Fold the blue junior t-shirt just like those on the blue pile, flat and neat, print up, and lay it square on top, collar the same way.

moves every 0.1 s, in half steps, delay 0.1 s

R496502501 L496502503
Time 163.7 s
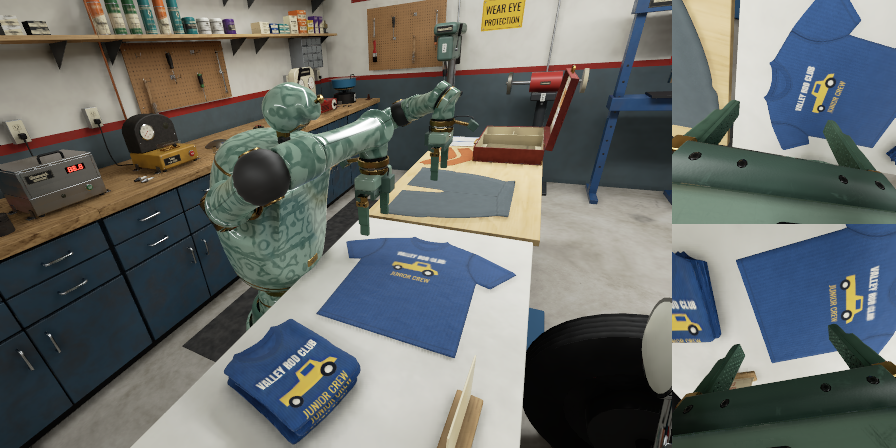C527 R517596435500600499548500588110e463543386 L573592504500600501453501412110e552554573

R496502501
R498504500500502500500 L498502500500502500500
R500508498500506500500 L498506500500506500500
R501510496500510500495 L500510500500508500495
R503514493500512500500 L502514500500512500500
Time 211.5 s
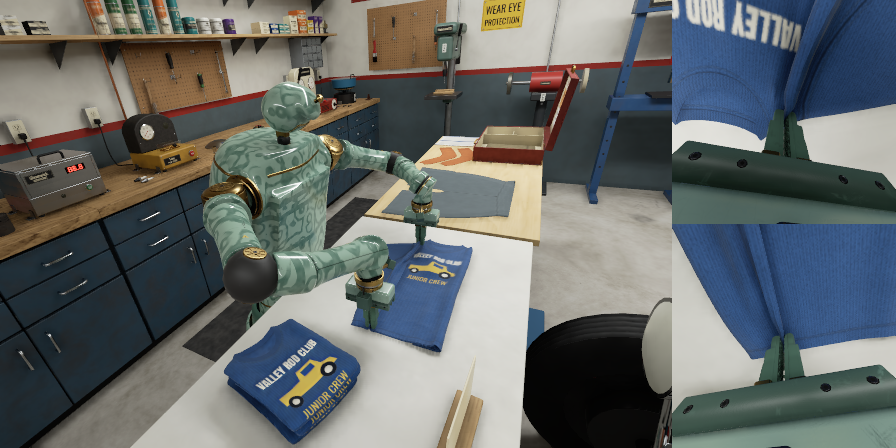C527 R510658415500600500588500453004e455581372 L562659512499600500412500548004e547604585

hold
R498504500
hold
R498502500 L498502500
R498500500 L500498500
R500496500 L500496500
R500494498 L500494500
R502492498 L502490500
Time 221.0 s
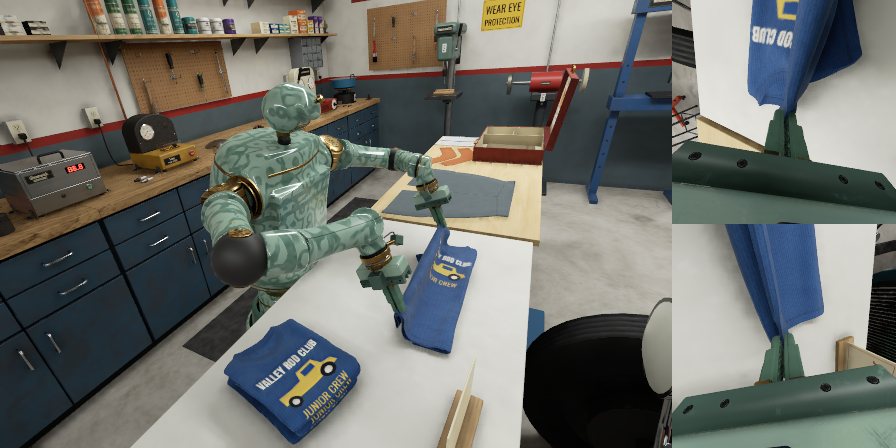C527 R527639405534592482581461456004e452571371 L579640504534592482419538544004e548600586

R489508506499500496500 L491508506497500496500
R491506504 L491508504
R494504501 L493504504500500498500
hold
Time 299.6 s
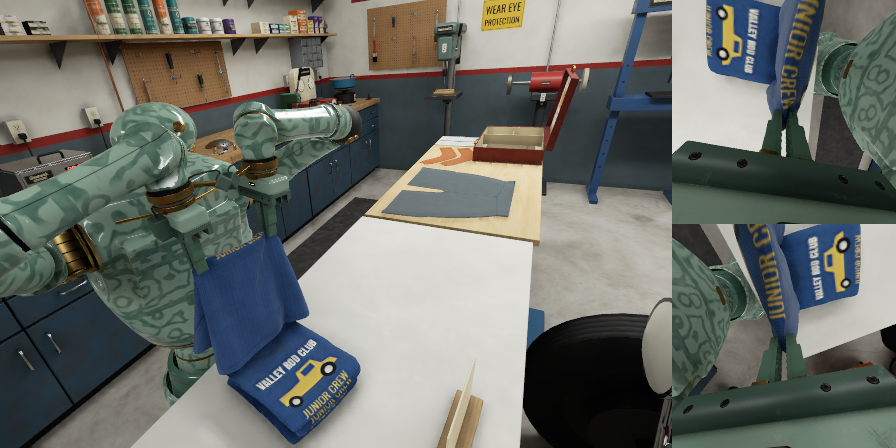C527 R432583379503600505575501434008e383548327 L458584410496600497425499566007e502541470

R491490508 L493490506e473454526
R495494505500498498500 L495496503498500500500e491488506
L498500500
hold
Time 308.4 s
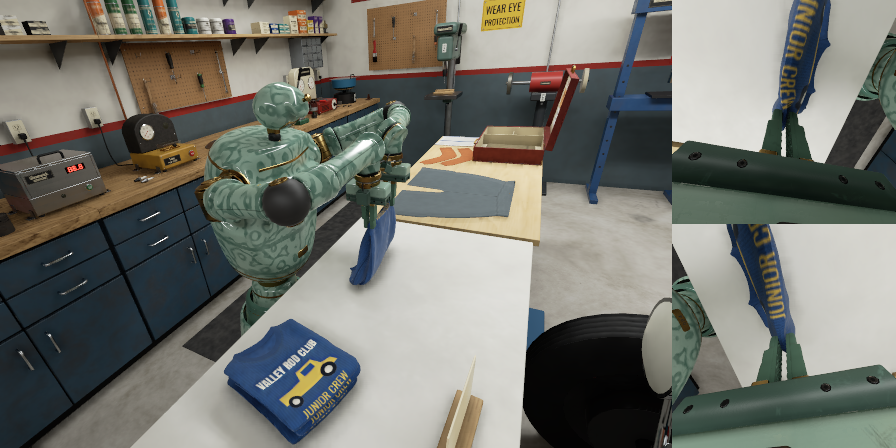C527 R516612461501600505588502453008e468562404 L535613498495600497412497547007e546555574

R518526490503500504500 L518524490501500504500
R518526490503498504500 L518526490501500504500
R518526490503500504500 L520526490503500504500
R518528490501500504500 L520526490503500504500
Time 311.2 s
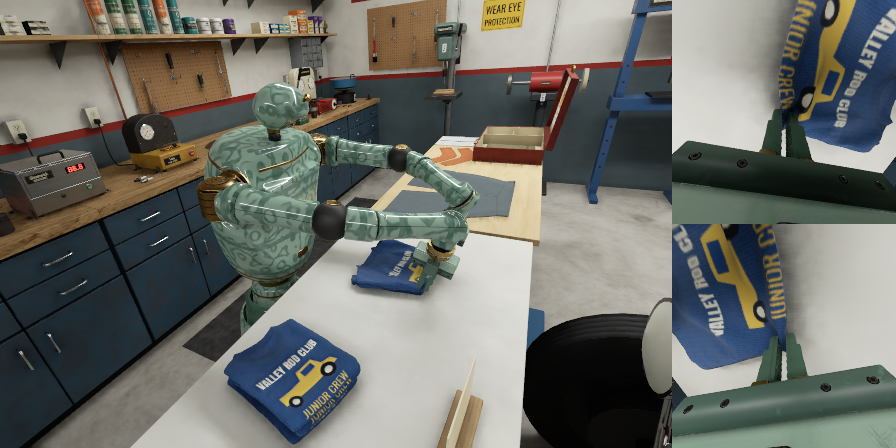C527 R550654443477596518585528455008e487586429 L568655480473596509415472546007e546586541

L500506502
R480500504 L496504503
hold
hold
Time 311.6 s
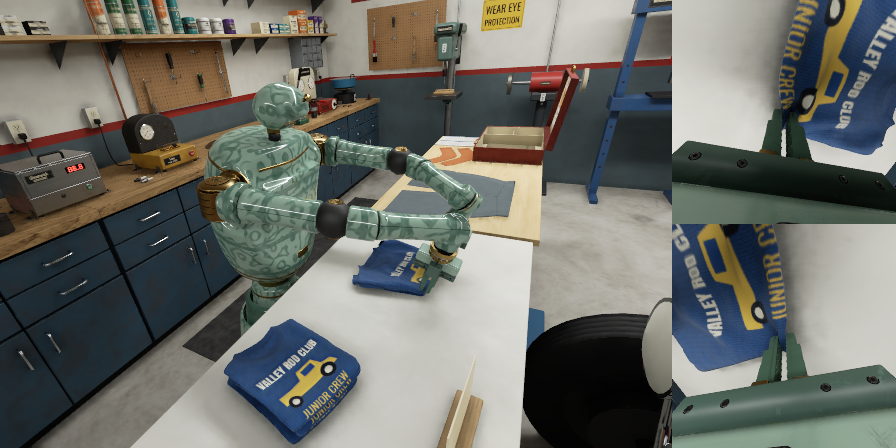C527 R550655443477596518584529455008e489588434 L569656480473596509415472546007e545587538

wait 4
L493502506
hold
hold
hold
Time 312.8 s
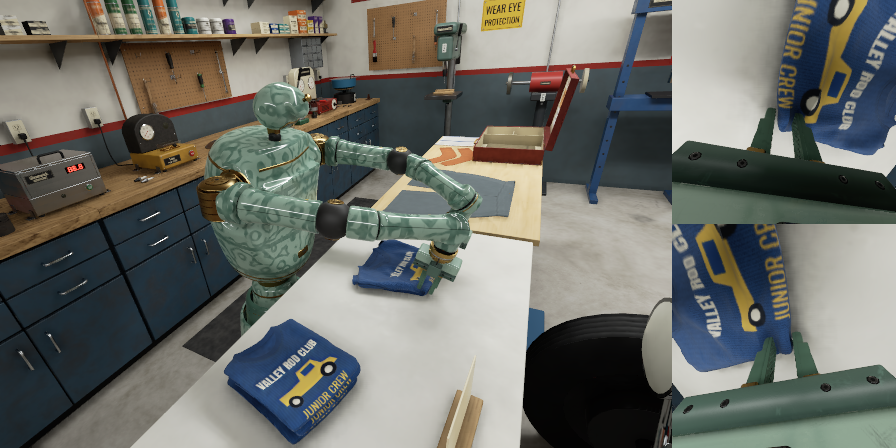C527 R551655443478596517585528455023e489587433 L570656479474596508415473546023e545587538

R486496503 L500496502
R486494501497500496508 L500496502499500496508
R486494501 L500494500497500496500
R485494499499500496508 L500494500497500496508
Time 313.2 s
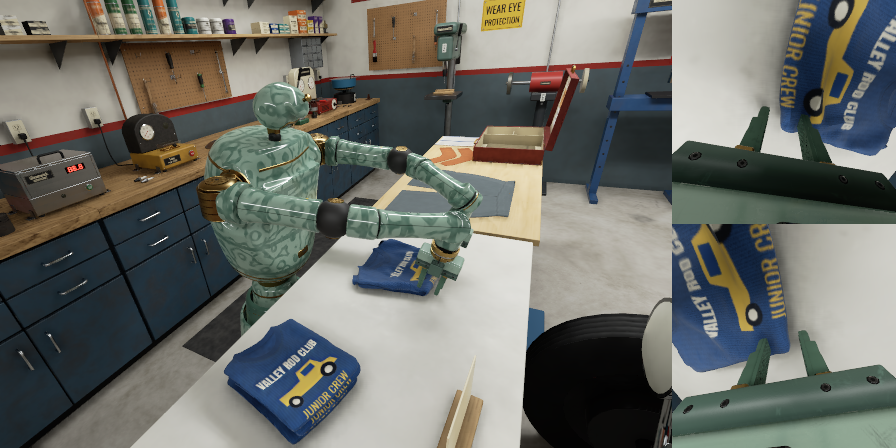C527 R552654442480597516585525454038e489587434 L571655479476597507415475546038e545587539

R488494500497500496500 L500494502499500494500
R487494499497500496504 L502494502499500494504
R486494501497500495500 L500494502497500495500
R486492501496500493500 L498490500497500495500
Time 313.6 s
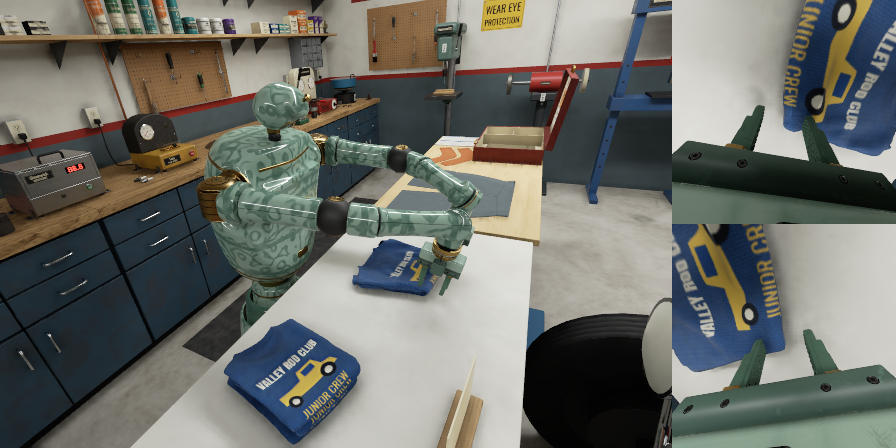C527 R554653441482597515586523454050e489586435 L572654478479598506414479546050e546586539

R486486501496500493500 L496482501497500495500
R484478503496500493500 L495476503497500495500
R485466505496500493500 L493468506496500493500e499484494
R485460505496500493500 L491462506496500493500
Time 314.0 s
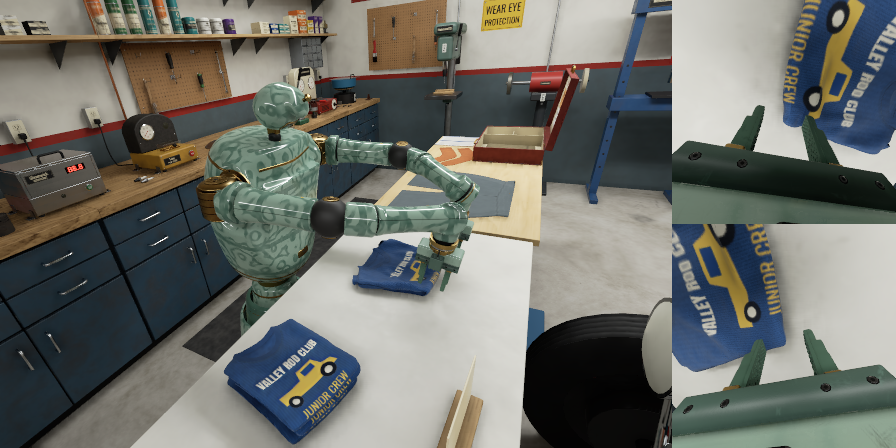C527 R554649441488599512587516454050e487583428 L572650478483599503413484547050e547584542

R486460503496500493500 L491458506496500493500
R488462502496500493500 L491460504496500493500
R491470504 L495468503497500495500
R491480504499500496500 L495480503497500496500
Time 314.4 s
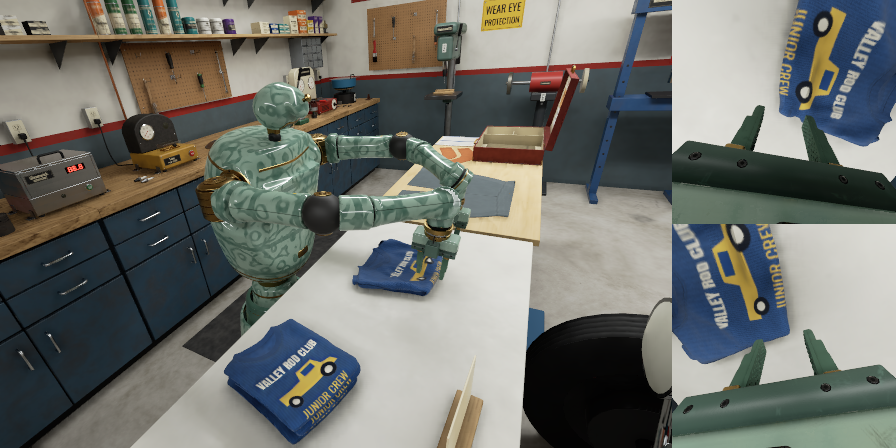C527 R553640441494599509588510453050e484577421 L572641478489599500412490547050e548577547

L495490505
R492498502e513504524
hold
hold
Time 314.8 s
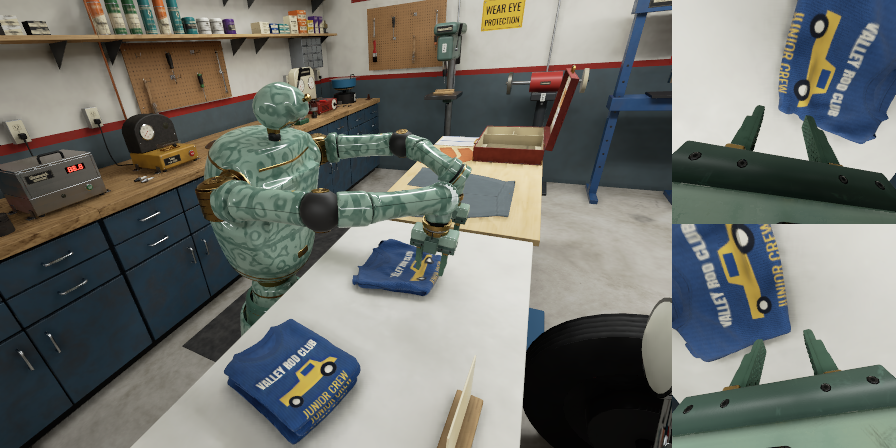C527 R553638442495599509588509453050e483575420 L571639478490599499412491547050e548575549

L496502501
hold
R492502502
R492504502
hold
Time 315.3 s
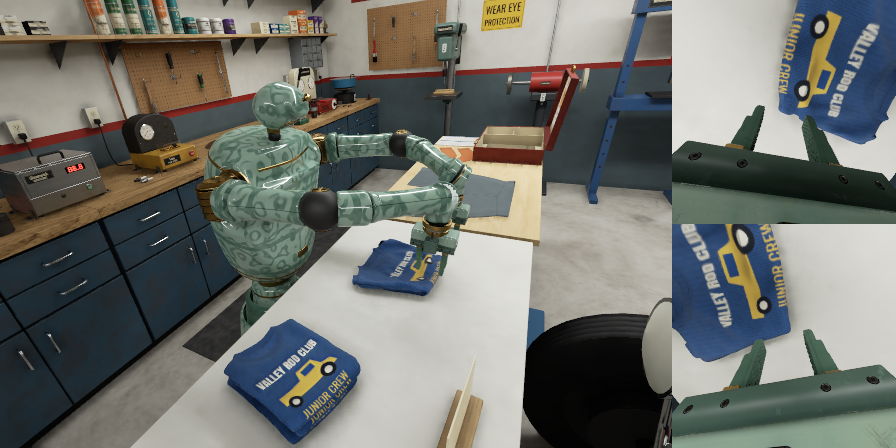C527 R553638442495599509588509453050e483574420 L571639478490599500412491547050e548575548

L496500503
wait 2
R492502500500502500500
R489502498498504500500
R483500497498508500500
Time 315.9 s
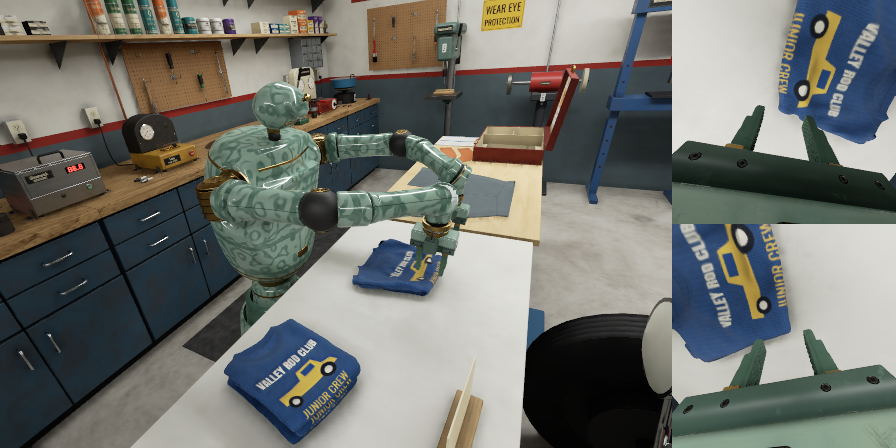C527 R553638442495599509588509453050e483574420 L571639478490599500412491547050e548575548

R479498496500510500500
R476500491500512500500 L494500501500498500500
R473500487498516500500 L492500500500496500500
R470498486498520500500 L487502499500494500500
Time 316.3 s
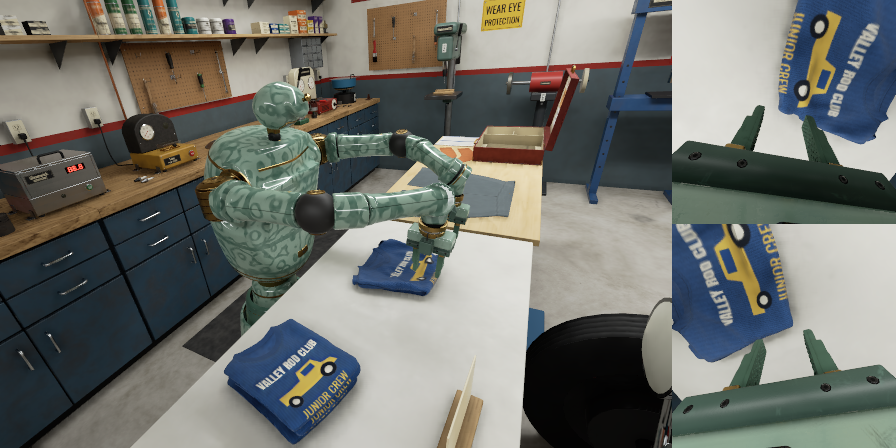C527 R550638440495600509584509447050e480574416 L571639478490599500412491547050e548575548

R467498486498522500500 L484502499500490500500
R462498483498524500500 L479502498502486498500
R458498482498528500500 L474502495502484498500
R455498479498530502500 L468502492502482500500
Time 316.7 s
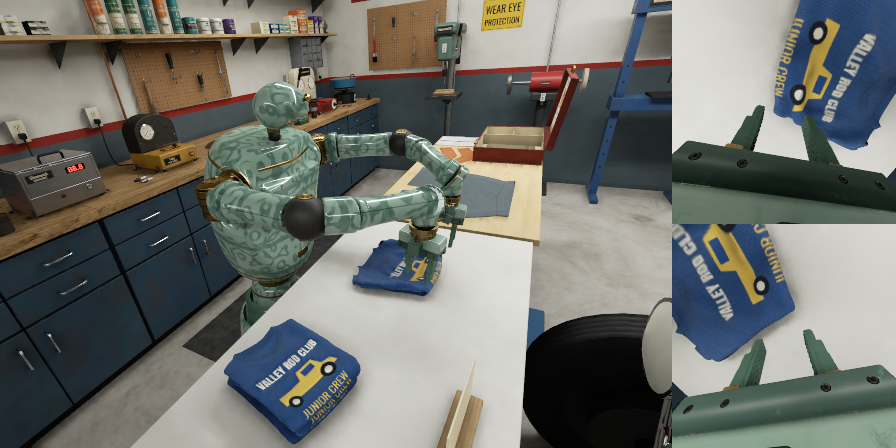C527 R543638436497600508574507433050e475573408 L569640478490600499409491540050e548575549

R452498477498532502500 L465504491500478500500
R450498476498534500500 L461504490500474498500
R448498476498534500500 L459504490502472498500
R446498474498536502500 L454504487502470500500
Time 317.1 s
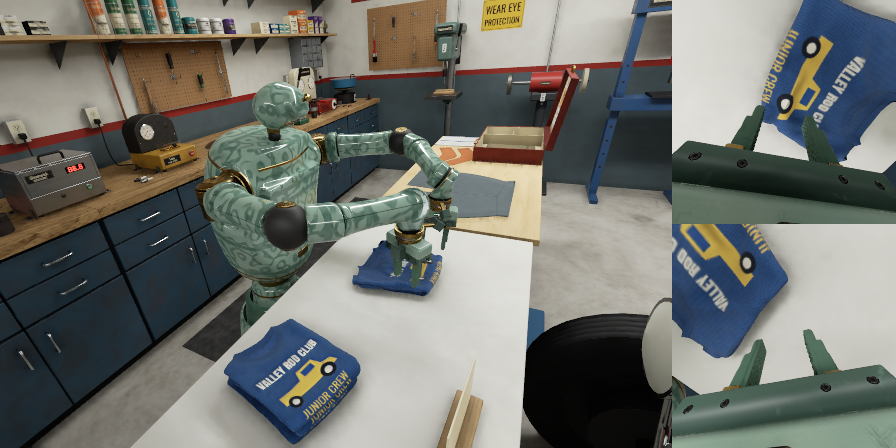C527 R534637431499600507556507417050e466573399 L562640475492600498403492525050e548573548

R445498472498538502500 L452506487502468500500
R445498472496538503500 L450506486502468500500
R444496475496538501500 L448506484502466500500
R446496474496538501500 L446506485502464500500
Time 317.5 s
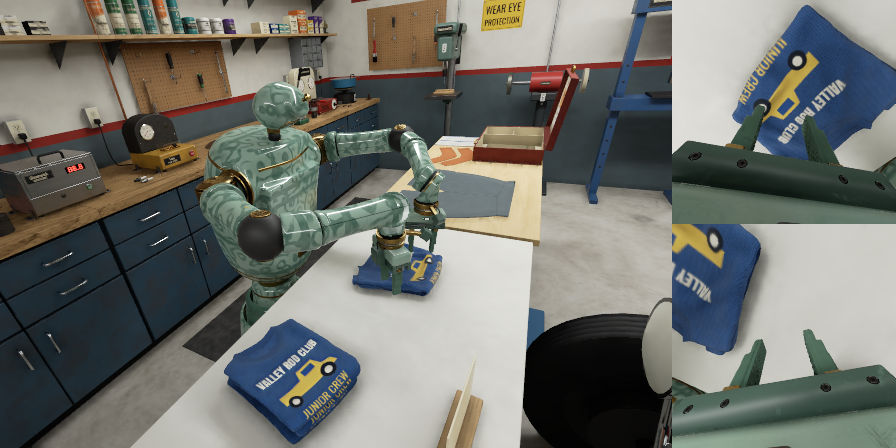C527 R523636425499600505530505405050e456573392 L552642472493600498400493501050e547570546

R445498472498536502500 L446506485502462498500e488490464
R448498474498536502500 L446506485502462498500
R448498474498536500500 L446506485502464500500
R450496476496534501500 L444506485502462500500
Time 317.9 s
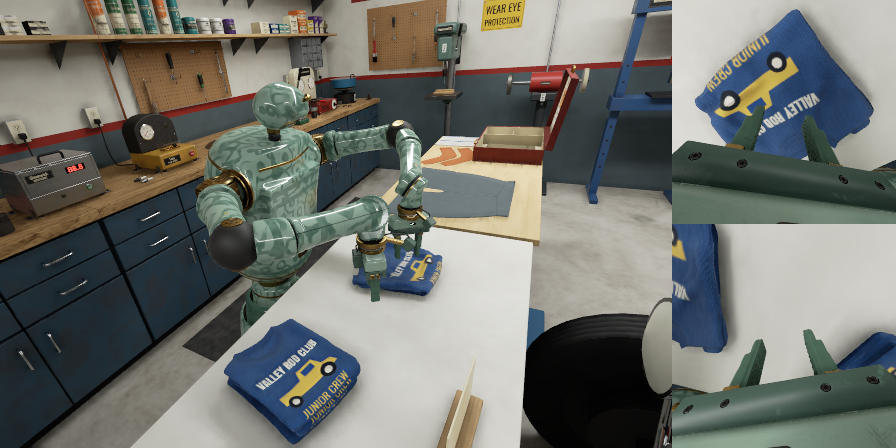C527 R512635419500600504503504400050e444574386 L541643468495600498404495473050e545565541

R452498477496532503500 L444506485502462500500
R455498479498530502500 L446506485502464500500
R459498480498528500500 L448506484502466498500
R464498483498526500500 L450506486502466498500
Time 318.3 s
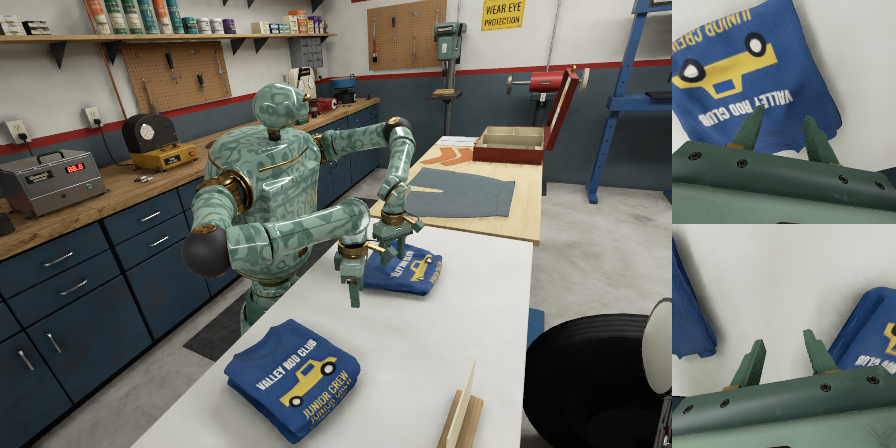C527 R501635414500600502478502403050e434574382 L530644464497600498415496447050e542561534

R464498485498524500500 L452506485502466500500
R469500488498520500500 L454506487502470500500
R475500489498516502500 L459504488502472498500
R478498490500514502500 L462504492502474498500
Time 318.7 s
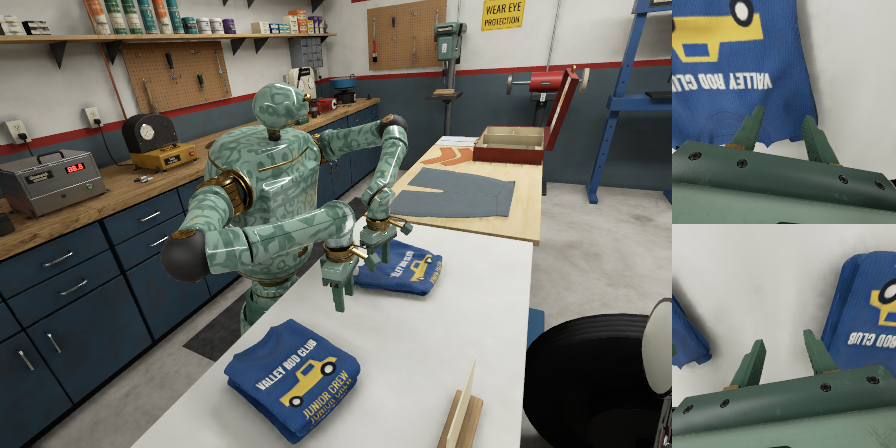C527 R494634410501600500460500408050e426575381 L520645461499600499431498428050e536558526

R482498493500510500500 L466504493500478500500
R487500497498506500500 L470504492500480500500
R492502500498504500500 L472504493500482500500
L478502494500486500500
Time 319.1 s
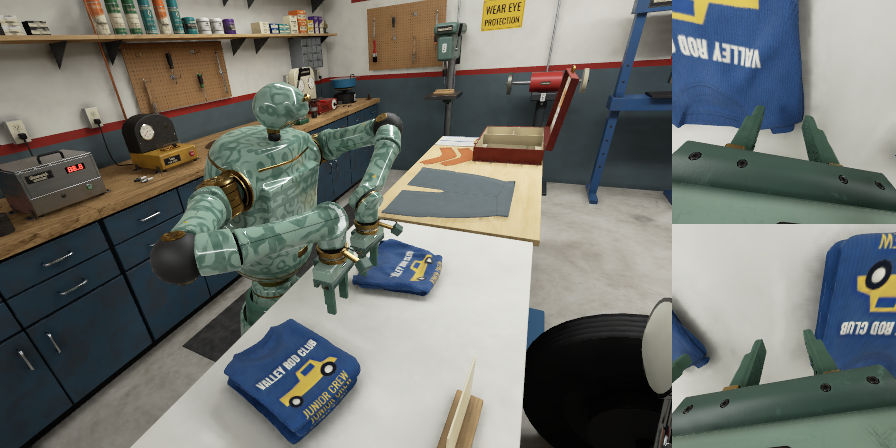C527 R491634408500600500453500412050e422575380 L512646459500600500445500417050e532555521

R496500501 L483502495500490500500
L487502499500494500500
L490502500500496500500
hold
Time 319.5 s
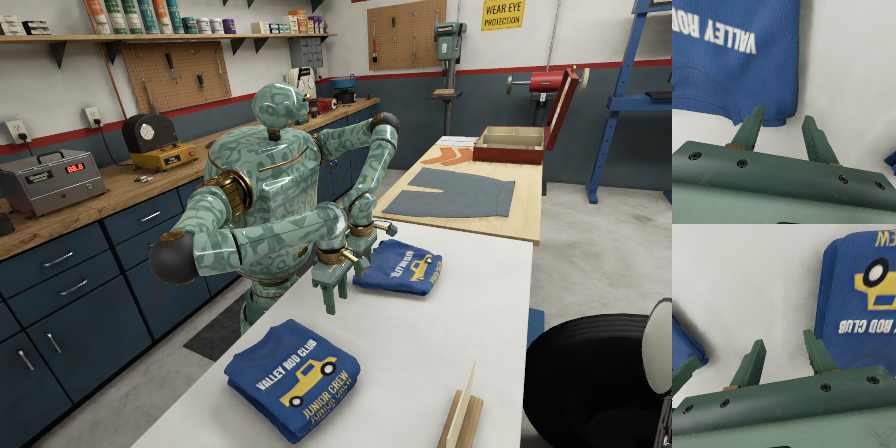C527 R490634408500600499452499412050e421575380 L509646457500600500452500412050e530554518

hold
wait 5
L498502502
L498504502500498500500
L498508502498494500500
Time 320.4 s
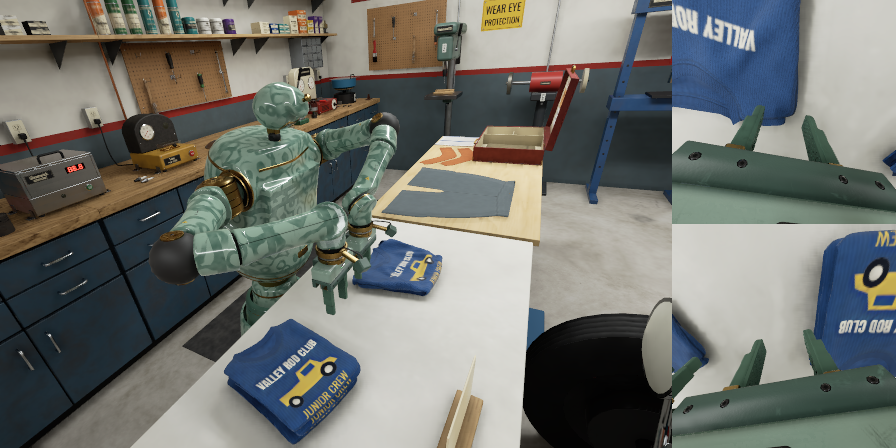C527 R490634408500600499452499412050e422575380 L509646457500600500453500412050e529554518

L498514502498494500500
L500516502496494501500
L500518502496492501500
L498520502496490501500
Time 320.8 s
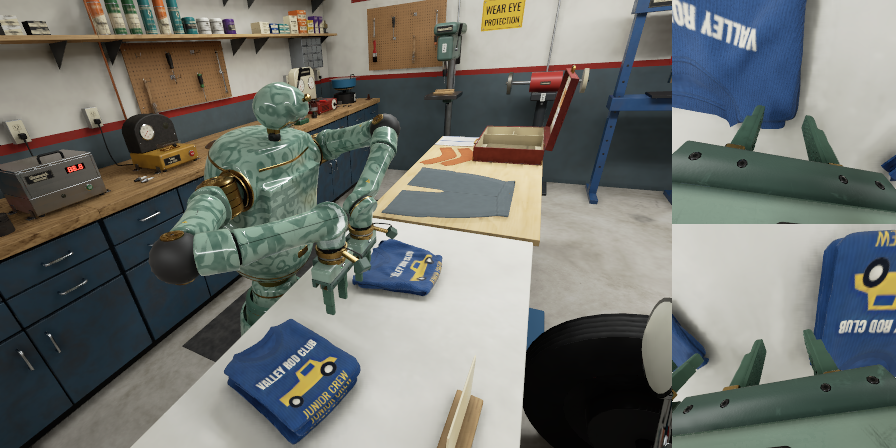C527 R490634408500600499452499412050e422575380 L509649457499600498456498410050e530556518

L498520502496490501500
L501520504496490501500
L501518504496490501500
L498516502496492501500
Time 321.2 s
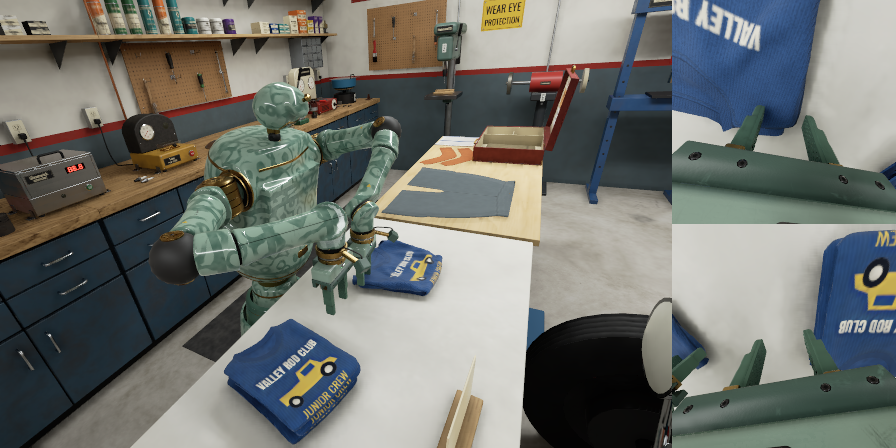C527 R490634408500600499452499412050e422575380 L509653458498600496463495407050e531557518

L498514502496494501500
L498510502498496500500
L498508502
L496504501500498500500
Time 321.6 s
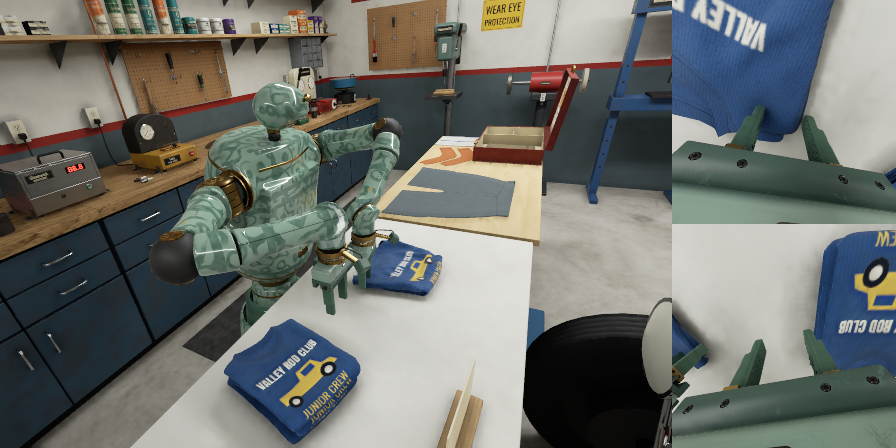C527 R490634408500600499452499412050e421575380 L510656458498600494468493405050e531559518

hold
hold
hold
L498502502
hold
hold
L496502503
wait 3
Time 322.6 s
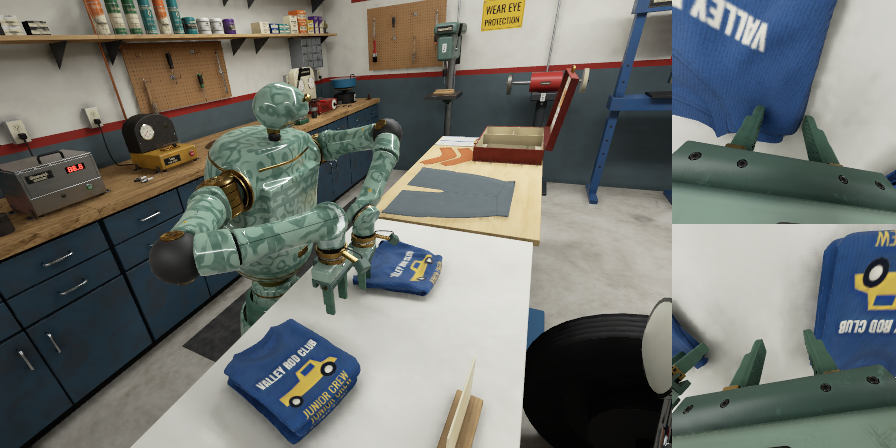C527 R490634408500600499452499412050e422575380 L510657458498600494469493405050e531559518

L496504503502500500500
L496504503504500499500
L498504502504500499496
L498504502
R499500504 L499504504500500498493
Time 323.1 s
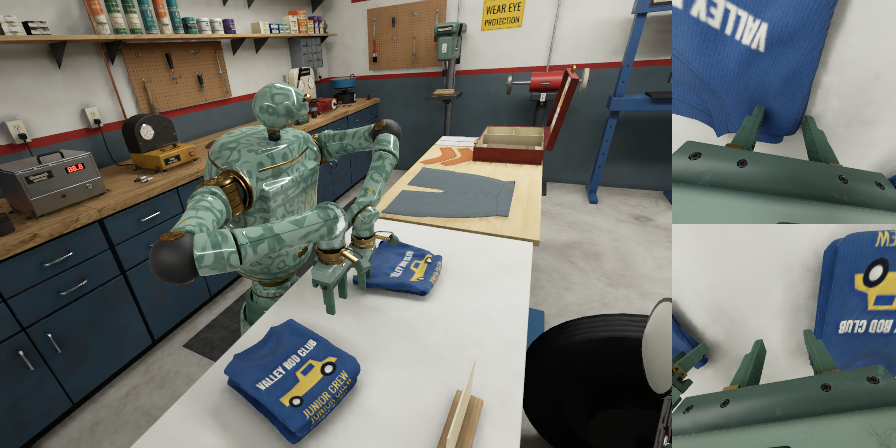C527 R490634408500600499452499412050e422575380 L510657458498600496469496405050e531560517

L499502506
L499502506500500500497
L499502506
L499502506498500500496
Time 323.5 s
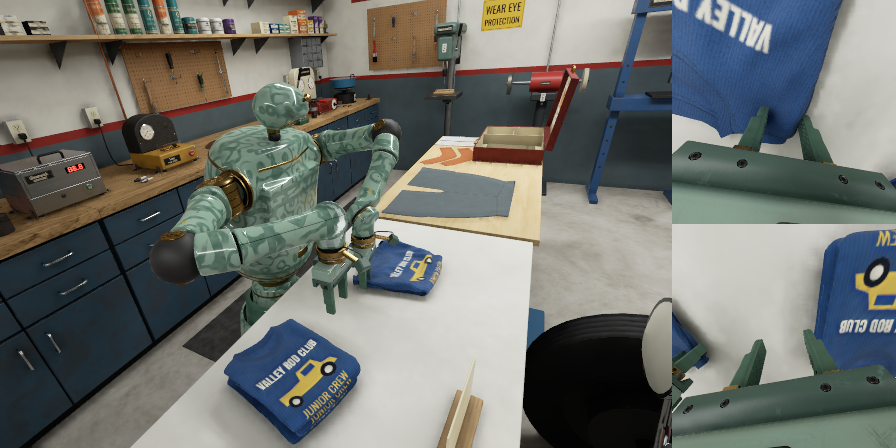C527 R491634408500600499452499412050e422575380 L510657459499600496469496405040e531559517

hold
L499502504500500500497
L499502506
L499504506500500500496
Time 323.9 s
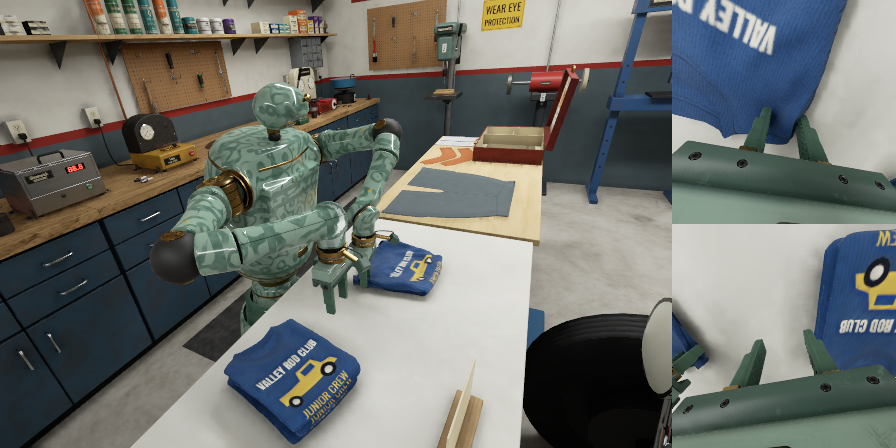C527 R491634408500600499452499412050e422575380 L510657459499600496469496405033e531559518

hold
L497502505500500500497
L499502506
L499502506500500500496
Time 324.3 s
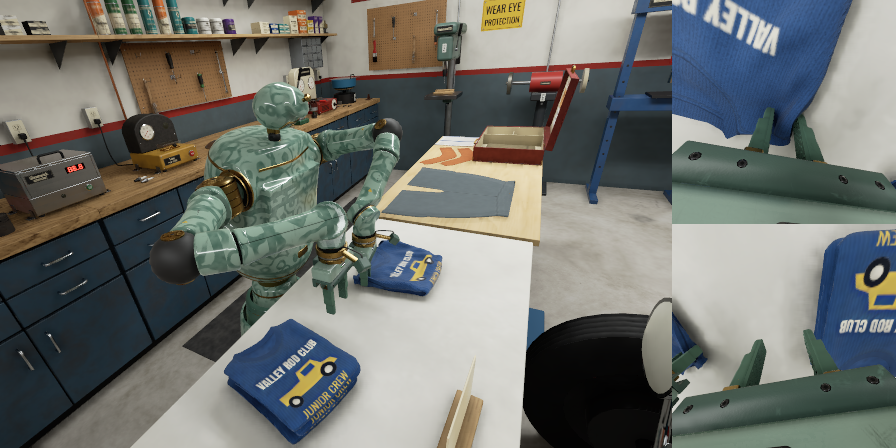C527 R491634408500600499452499412050e422575380 L510657460499600496468496405026e532559519

L499502506
L499502506498500500496
hold
L499504506500500500496
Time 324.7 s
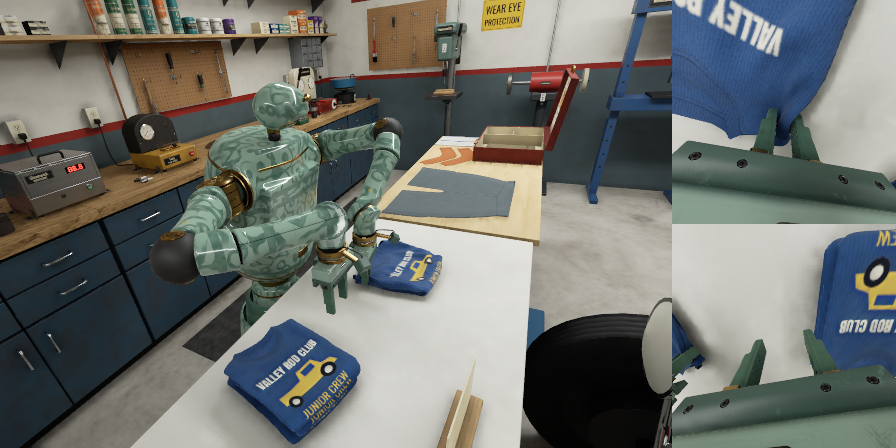C527 R491634408500600499452499412050e422575380 L511657461498600496468496405019e532559519

L499504506
L499504506500500498496
L499504506
L499504506500500500495
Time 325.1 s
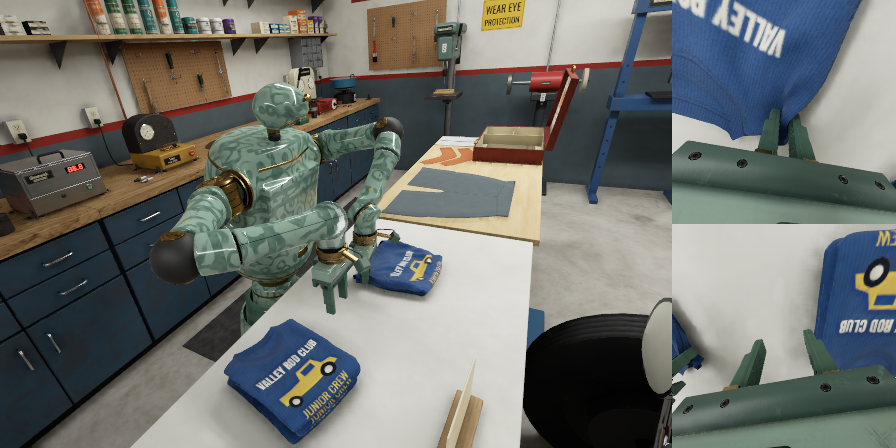C527 R491634408500600499452499412050e422575380 L511657462499600496469495405013e533558520

L499504506
L497504507
hold
hold
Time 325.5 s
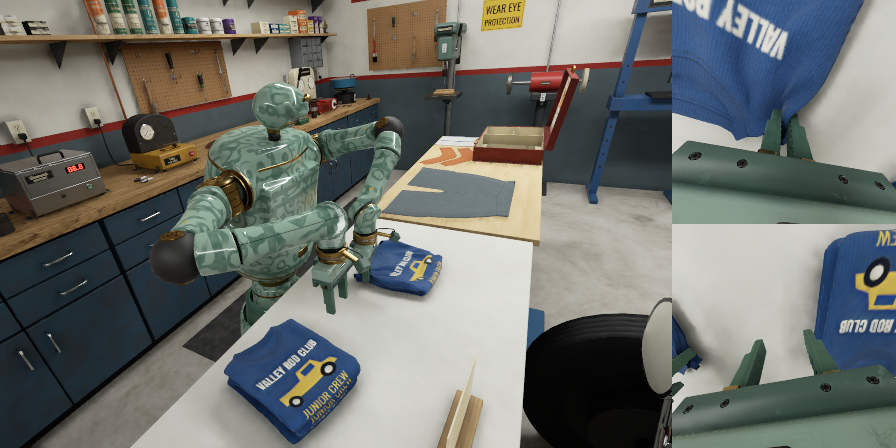C527 R491634408500600499452499412050e422575380 L511657463499600495469495405009e533558521

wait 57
L499502504
L501498504
L503492504
L503486505
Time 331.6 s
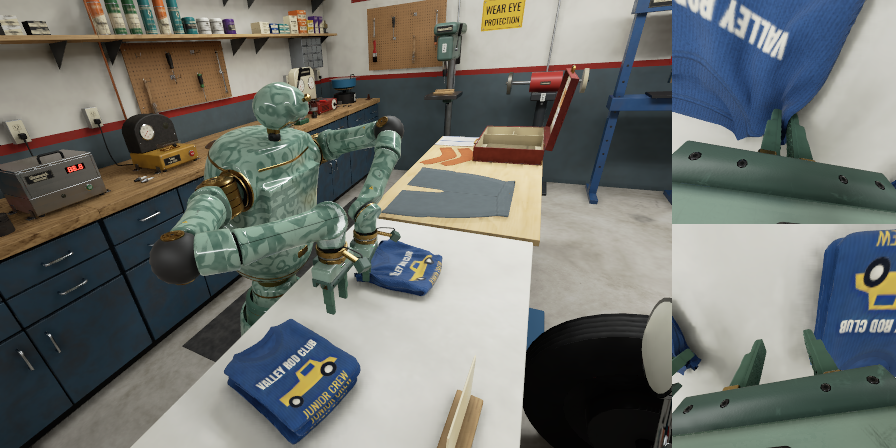C527 R491634408500600499452499412050e422575380 L512656463498600496469495405008e533558521

L506480507
L507476507
L507476505
L509474506
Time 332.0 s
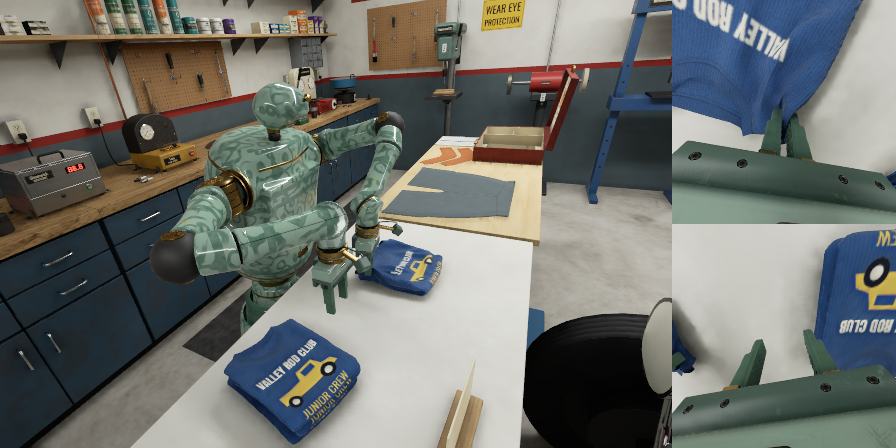C527 R491634408500600499452499412050e422575380 L514652464498600496469495405008e534555524

R496502501 L507474507e506498511
L507476507
L507478505
L505484505
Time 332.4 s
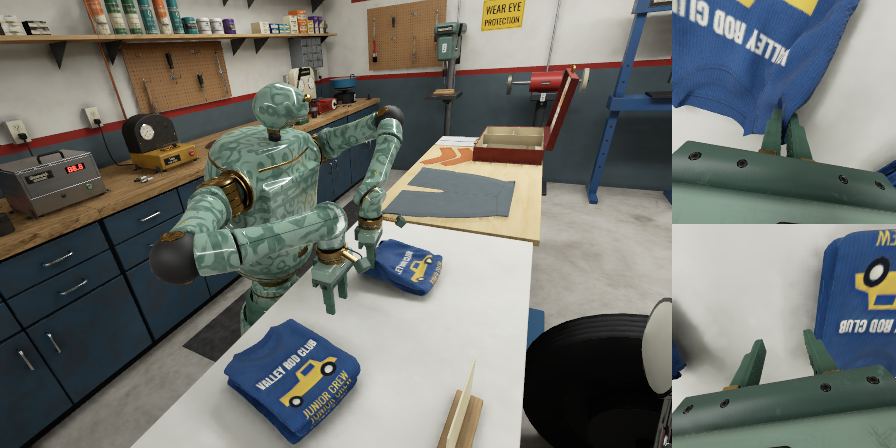C527 R490634408500600499452499412050e422575380 L516646465499600496469495405008e534551527

L501488506
L501492504
hold
hold
